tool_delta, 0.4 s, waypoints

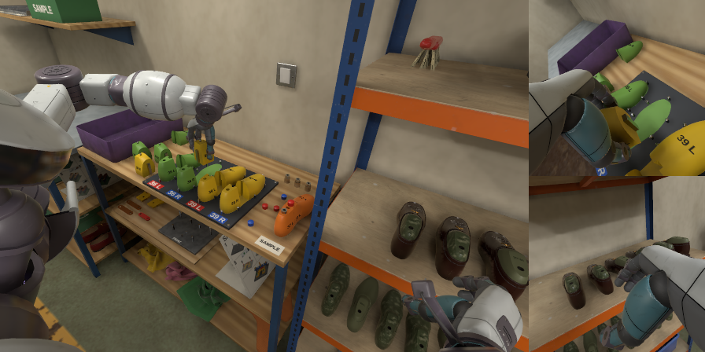R 324 431 274, 2 72 70, 97 -19 17, 80, tips 21 8 153, 30 108 155, 6 108 154. L -209 506 891, 1 100 1, 69 0 -72, 53, tips 21 -20 153, 30 -95 154, 6 -93 155. Base. Camera 1514, 2 57 82, 100 -4 0

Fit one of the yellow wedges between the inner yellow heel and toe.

R500500501500500500501t500500500i500500500m500500500 L501562508500499474486t506445480i500537489m501521493 B500500500
